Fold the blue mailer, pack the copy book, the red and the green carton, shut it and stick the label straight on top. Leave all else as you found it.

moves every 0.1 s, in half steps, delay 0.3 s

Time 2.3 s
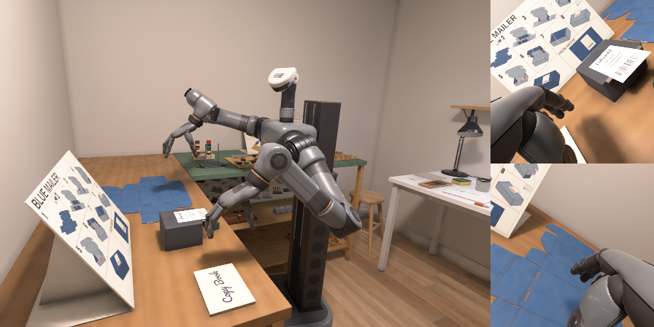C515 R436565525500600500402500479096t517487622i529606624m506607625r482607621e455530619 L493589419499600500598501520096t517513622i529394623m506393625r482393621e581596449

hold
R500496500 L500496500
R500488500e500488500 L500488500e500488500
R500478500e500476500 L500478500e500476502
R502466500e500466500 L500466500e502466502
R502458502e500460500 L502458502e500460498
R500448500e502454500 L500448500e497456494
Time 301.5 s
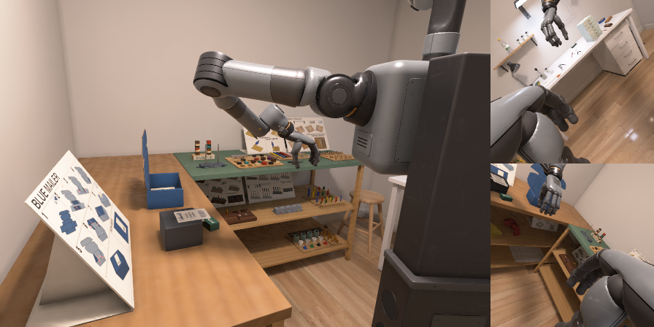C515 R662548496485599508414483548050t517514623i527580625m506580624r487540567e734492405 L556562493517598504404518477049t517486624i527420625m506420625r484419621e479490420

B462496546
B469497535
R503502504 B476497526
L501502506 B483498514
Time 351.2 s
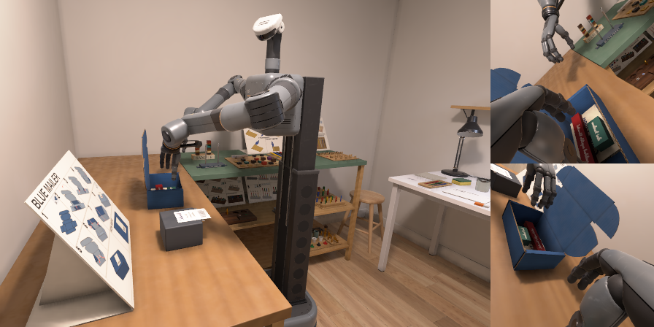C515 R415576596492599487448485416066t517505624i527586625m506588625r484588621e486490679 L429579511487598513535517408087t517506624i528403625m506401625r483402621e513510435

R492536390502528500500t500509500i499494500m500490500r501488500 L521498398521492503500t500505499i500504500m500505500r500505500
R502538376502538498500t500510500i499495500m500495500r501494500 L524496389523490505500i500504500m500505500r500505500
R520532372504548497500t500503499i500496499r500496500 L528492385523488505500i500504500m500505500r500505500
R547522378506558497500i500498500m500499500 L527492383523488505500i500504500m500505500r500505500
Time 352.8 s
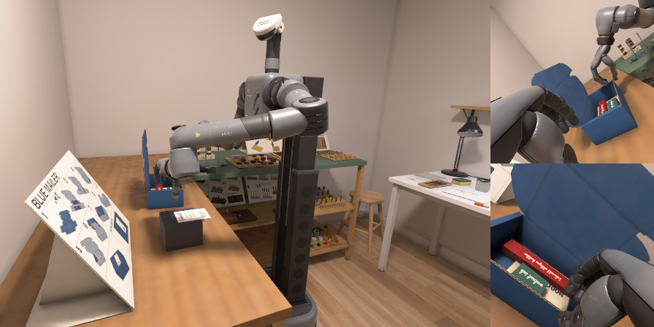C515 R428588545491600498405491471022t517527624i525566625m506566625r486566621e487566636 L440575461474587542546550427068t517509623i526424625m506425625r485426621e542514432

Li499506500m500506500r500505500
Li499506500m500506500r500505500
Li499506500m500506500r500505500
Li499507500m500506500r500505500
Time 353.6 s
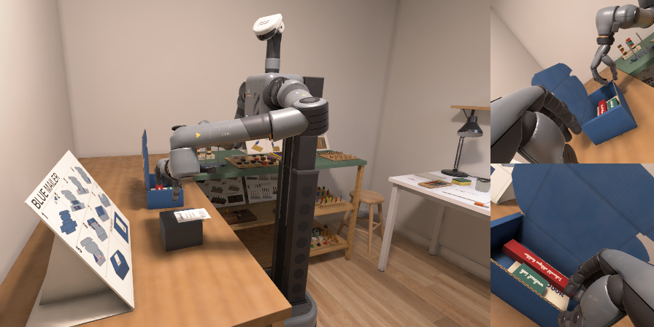C515 R429588545491600498405491471022t517527624i525566625m506566625r486566621e487566636 L440575461474587542546550427053t517509623i525439625m506439625r486439621e542514432

Lt500490502i500506498m500502499r500505500
Lt500496500i500502499m500502499r500502500
Lt500495500m500501500r500502500
Lt500498499
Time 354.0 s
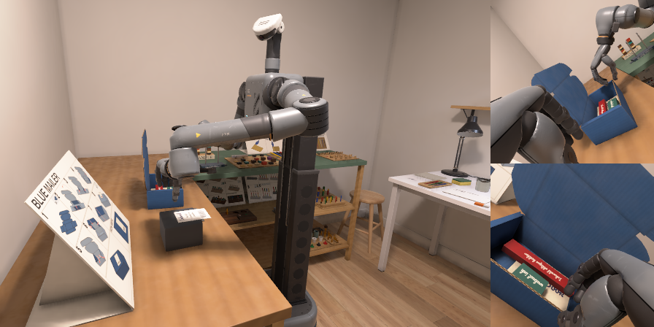C515 R429588545491600498405491471022t517527624i525566625m506566625r486566621e487566636 L440575461474587542546550427045t517509623i524447625m506447625r487445621e542514432

Lt500497499
Lt500496500r500501500
Lt499494500
Lt499493500
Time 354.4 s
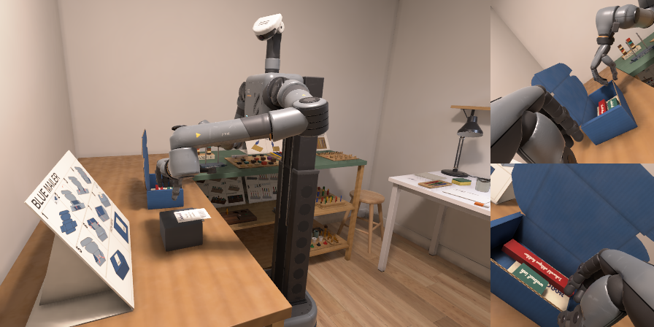C515 R428588545491600498405491471022t517527624i525566625m506566625r486566621e487566636 L440575461474587542546550427036t517502624i524449624m506448624r487448621e542514432

Lt500492500
Lt500489500
Lt500486500
Lt500486500
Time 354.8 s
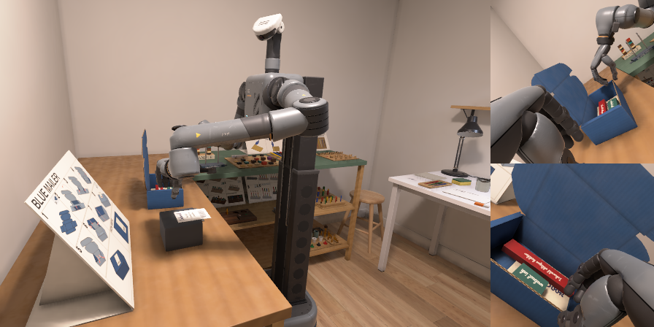C515 R428588545491600498405491471022t517527624i525566625m506566625r486566621e487566636 L440575461474587542546550427030t517496624i524449624m506449624r487448621e542514432

Lt500488500
Lt500490500
Lt500491500
Lt500492500
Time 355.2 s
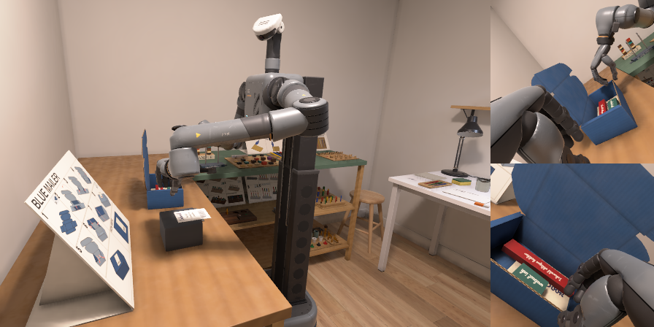C515 R429588545491600498405491471022t517527624i525566625m506566625r486566621e487566636 L440575461474587542546550427016t517481624i524449624m506449624r487449621e542514432

Lt500493500
R500506500 Lt500493500
R502524500 Lt500493500
R504540501500500498500 Lt500494500
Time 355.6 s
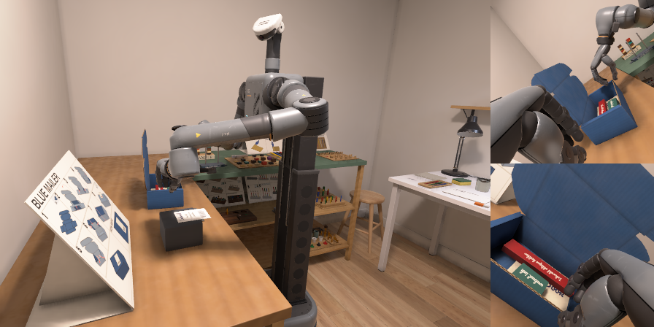C515 R428588545491600498405491471022t517527624i525566625m506566625r486566621e487566636 L440575461474587542546550427004t517470624i524449624m506449624r487449621e542514432

R504544501 Lt500494500
R504542501e505498509 Lt501491497i500505498m500503499
R502542500 Lt502480492i499511495m500506497
R500542500 Lt502484493i499509496m500505498
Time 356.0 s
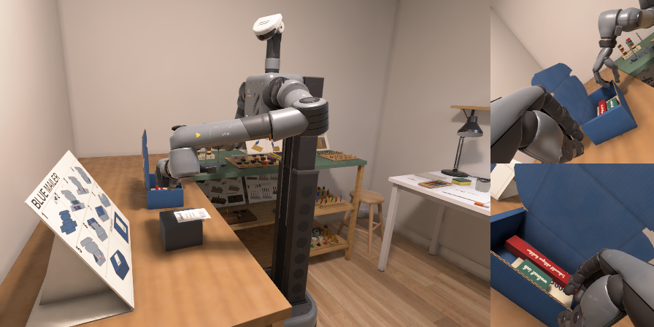C515 R429593545492600498405492471022t517527624i525566625m506566625r486566621e489566636 L440575461474587542546550427000t517462624i524449625m506449624r487449621e542514432

R500540500 Lt501493497i500505498m500501499
R502534502 Lt501499499i500501499m500499500
R502518502 Lt501499499
Li500501499
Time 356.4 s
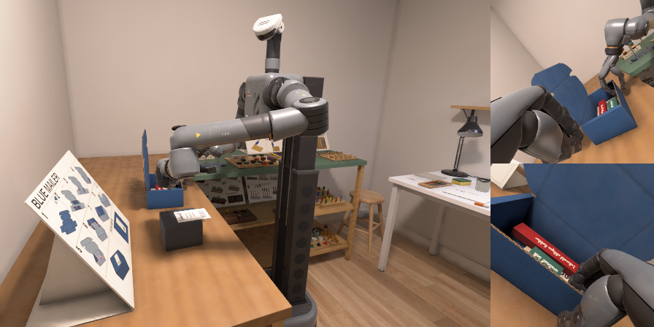C515 R429602545492600498405492471022t517527624i525566625m506566625r486566621e490566637 L440575461474587542546550427000t516458623i524449624m506450624r487449621e542514432

R500500500 Li500502500m500501500
hold
hold
hold
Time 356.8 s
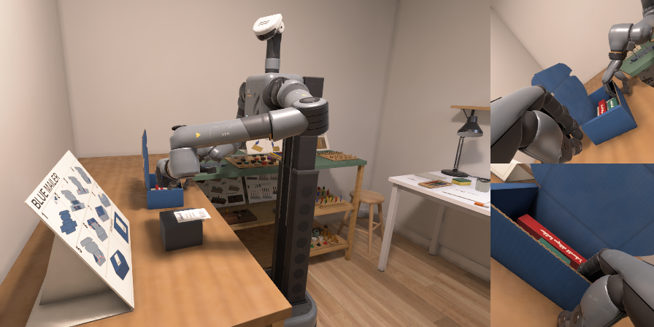C515 R430606545492600498405492471022t517527624i525566625m506566625r486566621e491566638 L440575461474587542546550427000t516459623i524448624m506449624r487449621e542514432

hold
R500500498
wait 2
Rt500502500i500499500m500498500r500498500
Rt500505500i500495500m500495500r501494500
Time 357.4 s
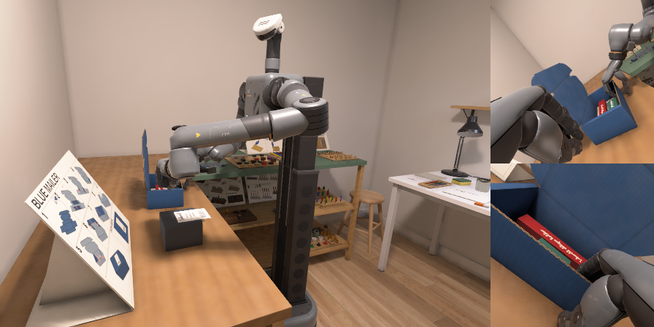C515 R430606545492600497405492471022t517527624i525566625m506566625r486566621e491566637 L440575461474587542546550427000t516460623i524449625m506450624r487449621e542514432

Rt500505500m500495500 Lt501497500
Rt500505500i500495500m500495500r501494500
Rt500505500i500495500m500495500r501494500 Li500503499
Rt500504500i500495500m500495500r501494500
Rt500505500i500495500m500494500r501494499
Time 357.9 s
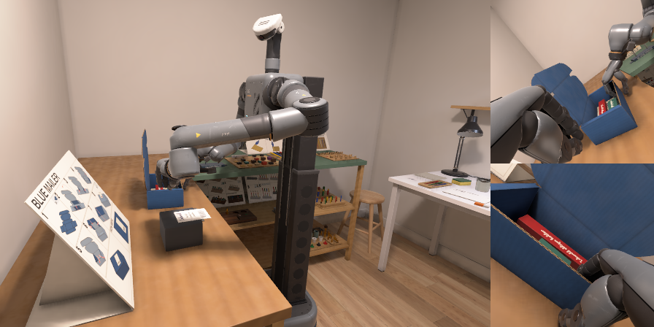C515 R429606545492600498405492471015t517531624i525562625m506562625r486562621e491566637 L440575461474587542546550427000t516460623i524449625m506450624r487449621e542514432

Rt500505500i499495500m500494500r500499499
Rt500505500i499495500 Li500502499
Rt500503499i500498499m500499499r500499500
Rt501514495i499493497m500496497r500499499
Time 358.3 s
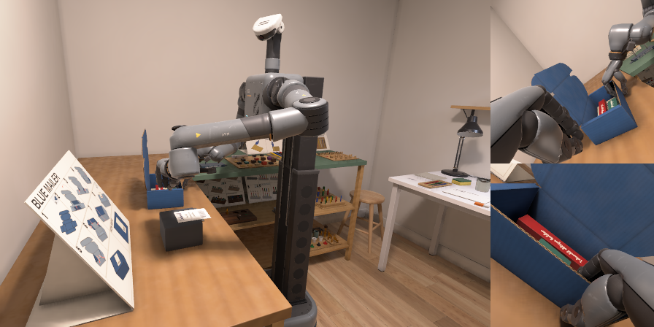C515 R429606545492600497405492471004t517536624i524557625m506556625r487556622e491566637 L440575461474587542546550427000t516460623i524449625m506450624r487449621e542514432

Rt503523489i499488494m500493495r500497499
Rt504527487i499485493m500491495r500496498
Ri499484493m500490495r500497499
Ri499485493
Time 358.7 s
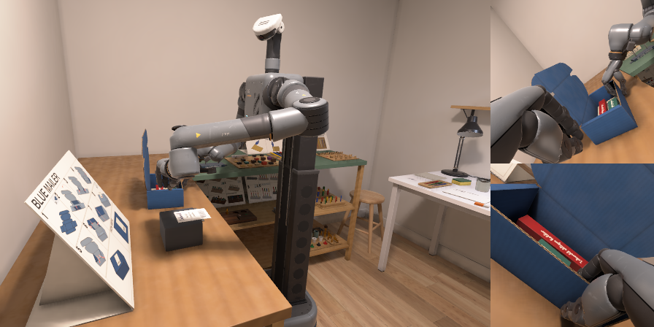C515 R429606545492600498405492471000t517539624i524554625m506554625r487555621e491566637 L440575461474587542546550427000t516460623i524449625m506450624r487449621e542514432

Rt504524489i499486494m500491496
R500502500t503520492i499488495m500492497
R500508500t503518493i499490496m500493497r500498499
R500514502t502516494i499491496
R500520502t502515494m500494497r500499500
R500524502t502514495i499492497
R500530502i499493497m500495498
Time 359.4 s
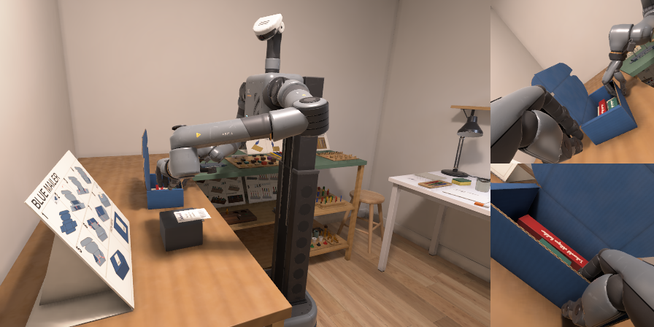C515 R429607545492600497405491471000t517540623i524554624m506554625r487554620e491566637 L441575461474587542546550427000t516460623i524449625m506450624r487449621e542514432

Rt502514495
R500520502t502513495
hold
hold
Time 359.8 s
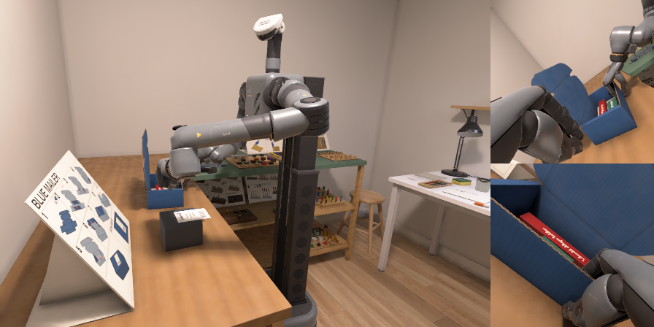C515 R429608545491600497405491471000t516539623i524553624m506553624r487554621e492566637 L441575461473587542546550427000t516460623i524449625m506450624r487449621e542514432

R500520502t503518493i499490496m500494497r500498499
R500526502t504527488i499486494m500492496r500497499
R500530502
R502534502i499486494
R500536502
R500538502
hold
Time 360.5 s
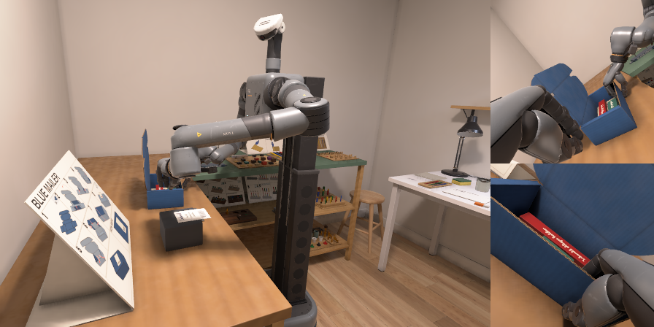C515 R429609545491599496405490471000t516539623i524553624m506553624r487554620e492566637 L441575462473587542546550427000t516460623i524449625m506450624r487449621e542514432

hold
R501540504 L447516512502502500500e463548509
L403528526504504501500e422578520
R500540502 L380532534506508501500
R500540502503498493500 L378526534507512503500
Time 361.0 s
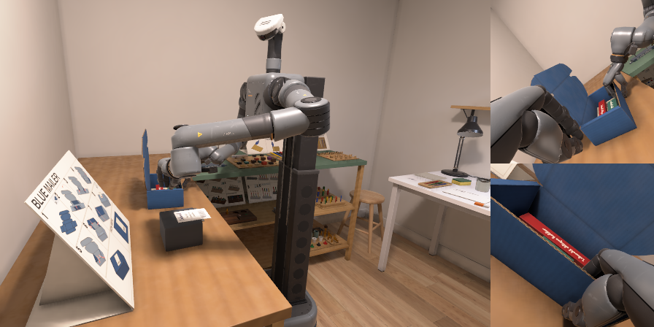C515 R429609545490599496405489471000t516539623i524553624m506553624r487554620e492566637 L441575462473587542546550427000t516460623i524449625m506450624r487449621e542514432

L383522541509516505500
L392520548511520506500
L425518551511518506500
L457516551509512505500t500498499
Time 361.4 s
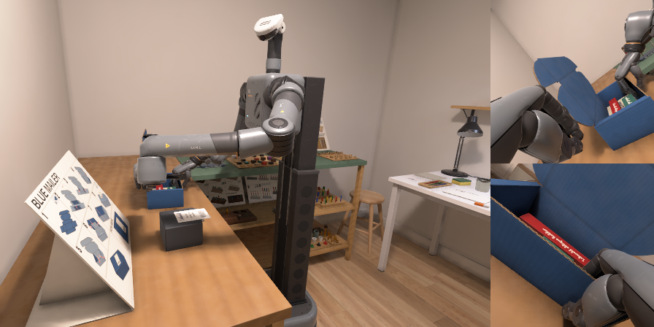C515 R429609545490599496405489470000t516539623i524552624m506553624r487553620e492566637 L417581470475584549539555426000t516460623i524448625m506450624r487449621e522529439

L482510529502506502500
L491504507500502500500
hold
hold
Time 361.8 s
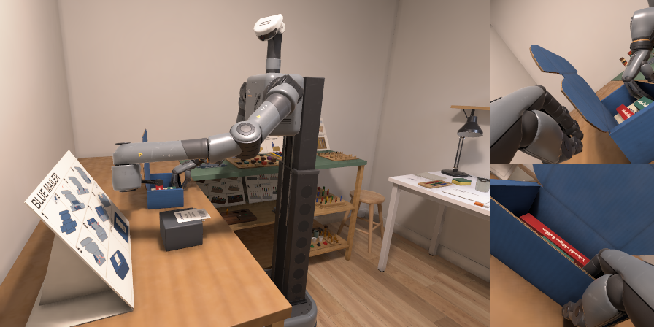C515 R429609545490599495405489470000t516539623i524552624m506553623r487553620e492566637 L404583481478579558528562426000t516460623i524449625m506450624r487449621e500535451

hold
Lt501497499
L493506497
L489508496
L489508496
hold
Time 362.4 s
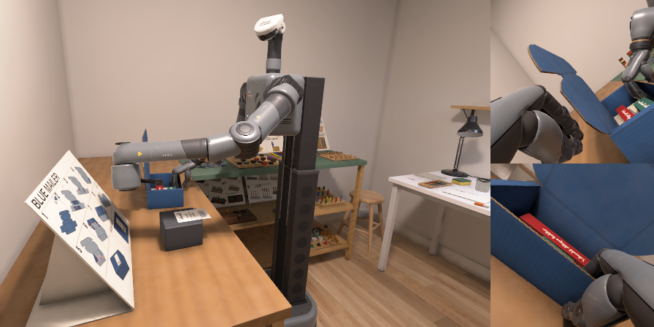C515 R429609545490599495405489470000t516539623i524552624m506553624r487553620e492566637 L404583481478579557528561426000t516460623i524449624m506450624r487449621e499535451

hold
L507506507e520500487
L521506517500498500500e541504478
L527506518502496500500e549508477
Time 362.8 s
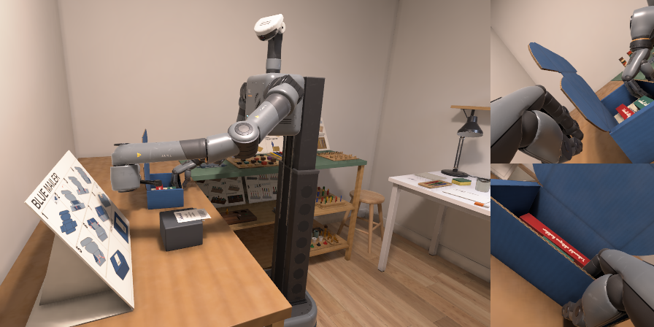C515 R429609545490599495405489470000t516539623i524552624m506553624r487553620e492566637 L404584481478579557528561426000t516460623i524449624m506450624r487449621e498535452

L524506513502494500500
L522506509500494498500
L522504509500494498500
L525504517498492498500
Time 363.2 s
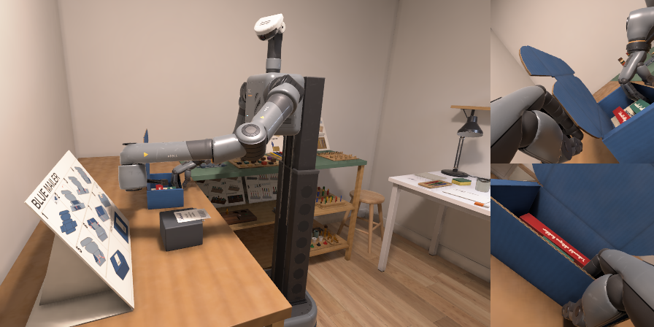C515 R429609545490599496405489470000t516539623i524552624m506553624r487553620e492566637 L408584484477579557529562427000t516460623i524449624m506450624r487449621e505536449

L528504526496490499500
L527502534491482495500
L522502543489474492500i500501500
L515502546486470488500e537450466
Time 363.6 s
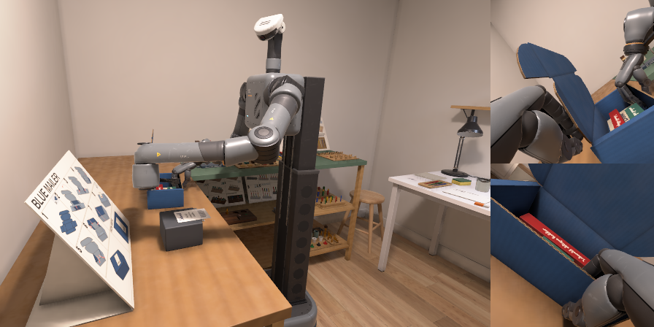C515 R429609545490599495405489470000t516539623i524552624m506553623r487553620e492566637 L414584487475580555533561428000t516460623i524449624m506450624r487449621e514536444

L507502546486470488500
L499502535489476492500t500497499
L496502525493482495500
L493504519495486497500
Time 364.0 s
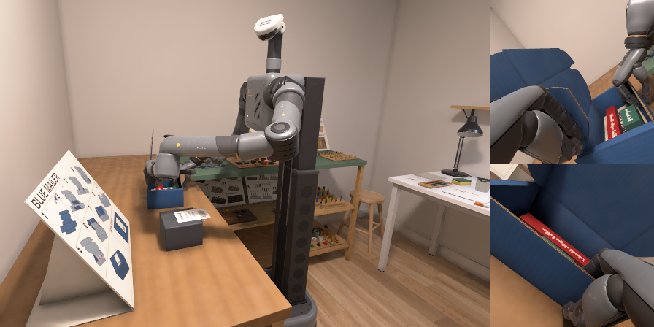C515 R429609545490599495405489470000t516539623i524552624m506553624r487553620e492566637 L420584494470585543549552430000t516460623i524450624m506450624r487449621e525530438

L490506512495486497500e485472494
L487506510493486495500t501497499e489480496
L490502516495488497500
R503540504 L491500520498488498500e518540510
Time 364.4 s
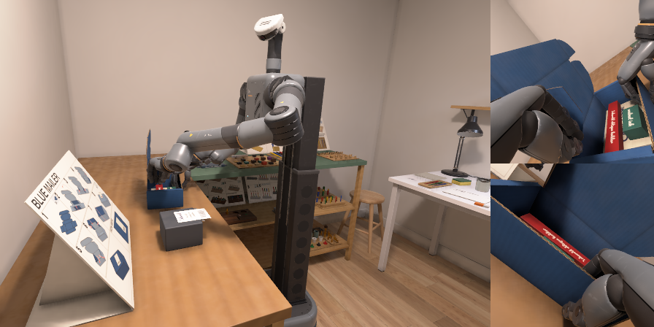C515 R429609545490599496405489470000t516539623i524552624m506553624r487553620e492566637 L421584500468589534561546436000t516460623i524449625m506451624r487449621e524520434

L488502516498484498500e529570520
L487504510498482498500
L487504510498480498500
L482504515498474498500
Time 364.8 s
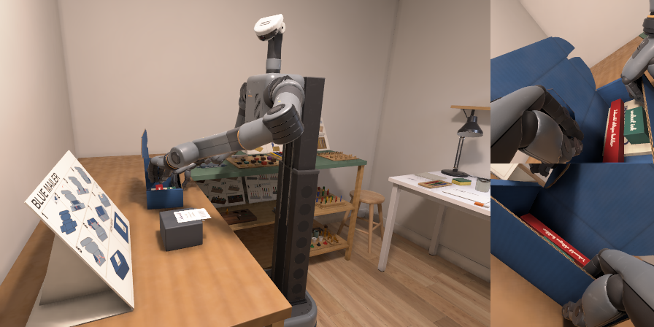C515 R429609545490599495405489470000t516539623i524553624m506553624r487553620e492566637 L420584503468590529568543441000t516460623i524449625m506451624r487449621e525521435

L478504517498466498500
L476506518498460498500
L474506516498458498500
L472506514498458498500t501496499i500502499
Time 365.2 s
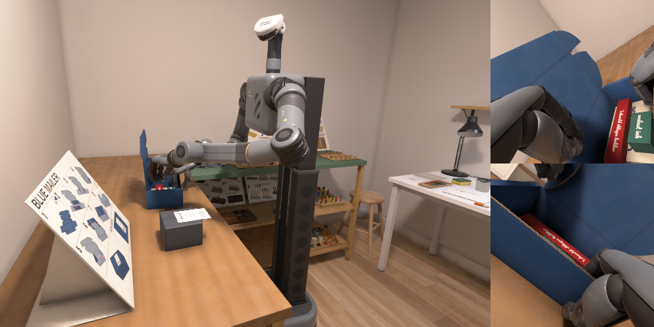C515 R429609545490599495405489470000t516539623i524553624m506553624r487553620e492566637 L419584506465591523576542451000t516460623i524449625m506451624r487449621e532539442

L469506513498460498500
R503542504 L467506509498466500500
L466506505498474500500
L468506501500486498500
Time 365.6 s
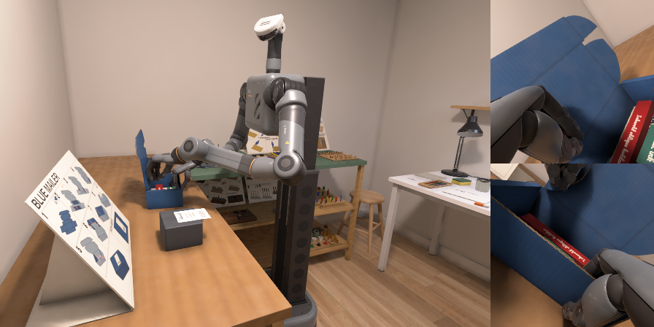C515 R429609545490599495405489470000t516539623i524553624m506553624r487553620e492566637 L415583510461591512588541475000t516460623i524449625m506450624r487449621e536559461

L471504498500494498500
L479504497
L488504498t500497499
hold
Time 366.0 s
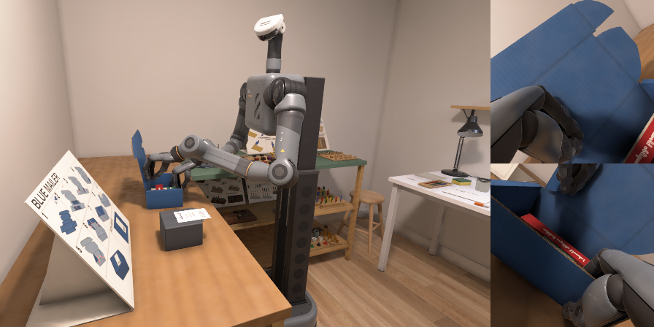C515 R429609545490599495405489470000t516539623i524553624m506553624r487553620e492566637 L410583511459591504591541491000t516460623i524449625m506450624r487449621e533567474

hold
Lt501497499
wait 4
L512504498500516500500t501498500i500501500m500498501r500497501
L534504499500530498500t500503500i500495500m500492501r499493501
L559502500499524494500t500509501i501488501m500490501r499489501
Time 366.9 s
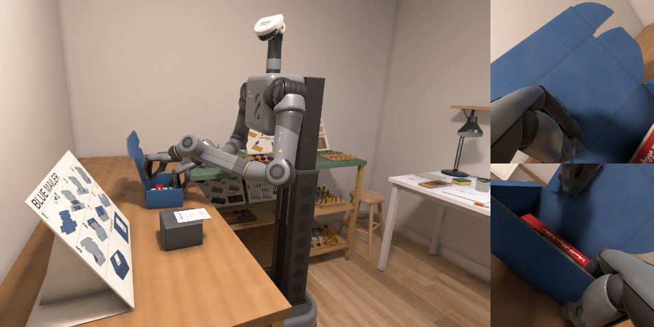C515 R429609545490599495405489470000t516539623i524553624m506553624r487553620e492566637 L408583511459591503591541492000t516460623i524449624m506451624r487450620e531567475

L573498499499512492500t500511501i501487501m500487501r499492500
L576496493499506490500i501491500m500488500r499492499
L570494482499508490500m500491500r499494500
L552494470499520492500m500494499
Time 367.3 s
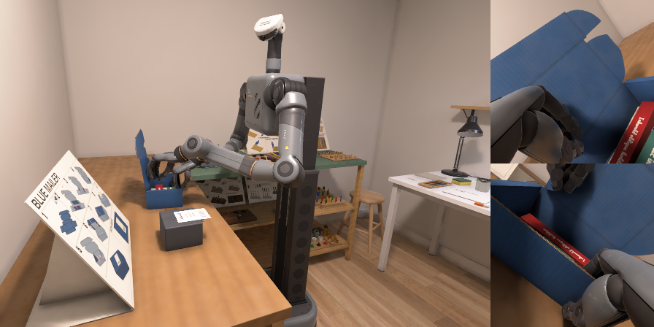C515 R429609545490599495405489470000t516539623i524553624m506553624r487553620e492566637 L418583511461592509589540479006t517465623i525441625m506443625r486442621e537563466

L533494465499530496500i500499500m500499500
L515498476500522498500m500502500
L501502490
Lm500502500
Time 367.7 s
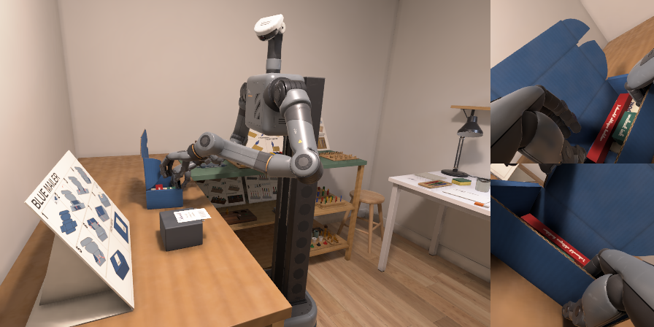C515 R429609545490599495405489470000t516539623i524553624m506553624r487553620e492566637 L432581507466594511588535469021t517471624i525436625m506432624r486435621e549555457

hold
L493504497502500498500
hold
R503540506t503521492i499489496m500494498
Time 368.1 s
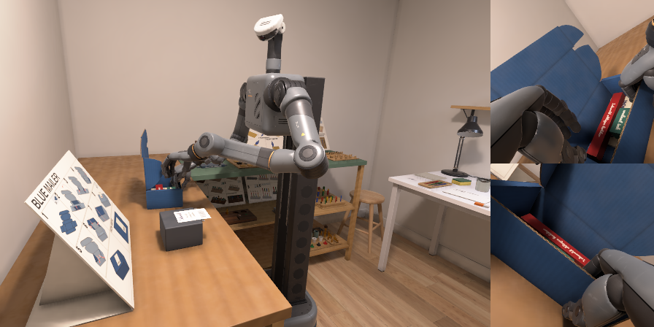C515 R429609545490599495405489470000t516539623i524553624m506553624r487553620e492566637 L434581505467594513586535463020t516471624i525435625m506434624r486435621e550548450

R503532506t501507498i500496499m500498500r500499500
R503520506t500499500i500501500m500501500r500501500
R503510504t500499500i500501500m500501500r500501500 L496502499
R503500504t500498500i500502500m500502500r500502500
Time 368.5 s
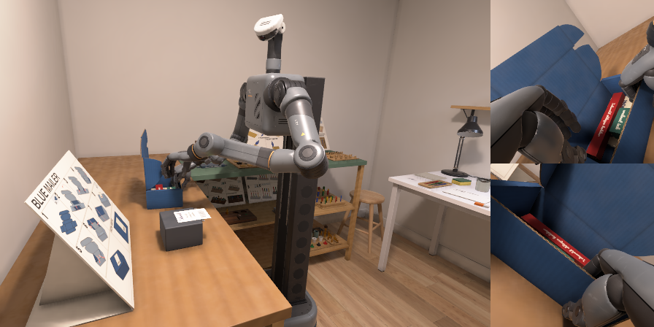C515 R429608545490599495405489470000t516539623i524553624m506553624r487553620e492566637 L434581505468594514586535464020t516471624i525435625m506435624r486435621e550548450

R503498504t500498500i500503500m500502500r500503500
Rt500494500i501506500m500507500r499507500
Rt500492500i501510500m500509500r499508500
Rt501494500r499508500
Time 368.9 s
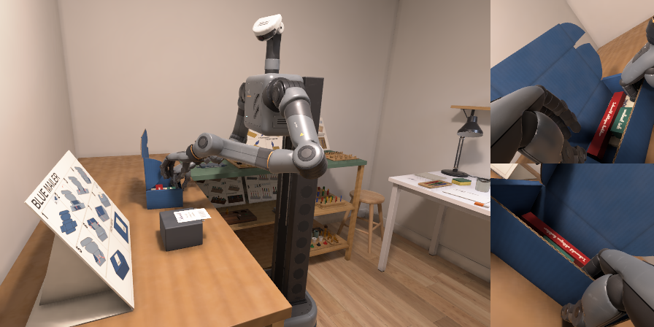C515 R429608545492600497405492470002t516537623i524555624m506555624r487555621e492566637 L433581505468594514587534464020t516471624i525435625m506435624r486435621e550548450

Ri500505500m500505500 L500502500
Ri500502501m500504501
Rt500499500
hold
